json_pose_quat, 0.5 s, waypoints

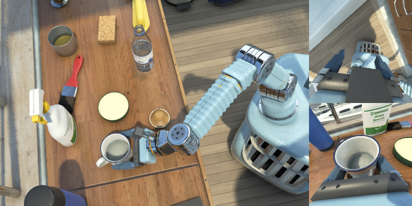R 646 -526 25, 52 -72 -45, -81 -59 0, 82. L 425 202 87, 0 0 -100, 0 -100 0, 94. Camera 734 -276 919, -29 -25 -92, -56 83 -5
{"right": {"position": [0.646, -0.526, 0.025], "rotation": [0.238, 0.761, -0.386, 0.465], "gripper": 0.082}, "left": {"position": [0.425, 0.202, 0.087], "rotation": [0.000, -1.000, 0.000, 0.001], "gripper": 0.094}}

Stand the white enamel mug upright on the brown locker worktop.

{"right": {"position": [0.645, -0.526, 0.024], "gripper": 0.094}, "left": {"rotation": [0.000, -1.000, 0.000, 0.000]}}
